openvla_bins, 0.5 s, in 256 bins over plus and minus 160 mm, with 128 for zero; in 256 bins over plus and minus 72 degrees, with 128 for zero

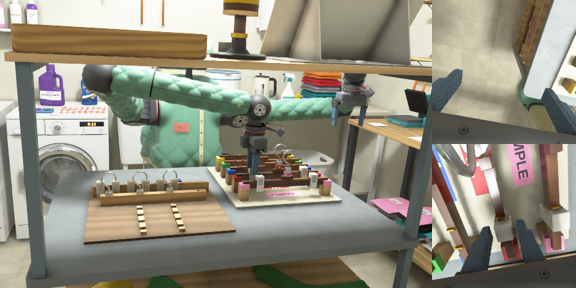R 121 84 1292, -6 96 26, 26 27 -93, 34. L 525 -84 1535, -5 96 26, -97 2 -26, 110. Base. Camera 500, 5 -96 -26

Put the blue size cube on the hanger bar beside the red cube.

71 114 133 126 169 139 79 127 127 128 128 128 128 255 128 128 128
